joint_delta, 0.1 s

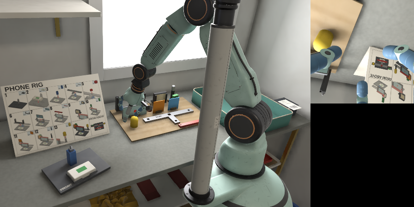R joints -23 26 117 -7 14 -54, 467 203 147, 29 13 -95, 10 98 16, 66, tips 0 -41 146, 35 20 147, -36 21 146. Torso joints 308. Base. Camera -467 620 772, 75 -45 -48, -47 -88 8

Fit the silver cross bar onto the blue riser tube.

R559503501499500493499i500500500m500500500 B500500500
